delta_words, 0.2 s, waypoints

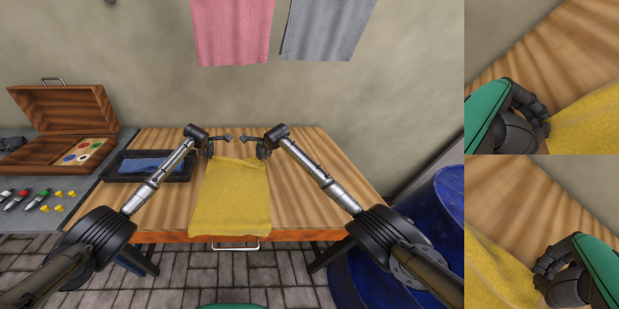R 127 473 512, 1 100 -1, 0 1 100, 0, tips 17 50 120, 23 60 126, 4 56 124, -12 53 122, -28 55 109. L -100 473 522, 0 100 1, 0 1 -100, 0, tips 17 -46 121, 22 -58 126, 5 -55 123, -12 -52 122, -27 -54 109. Base. Head 0 34. Camera 1311, 0 66 75, 100 0 0

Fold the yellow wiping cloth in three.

R up 12 near 5 tipaway 2t502520489i497481492m500494497r500500500l500500500 L up 12 near 8 tipaway 2t503478488i498520492m500505498r500499500l500500500 B500500500
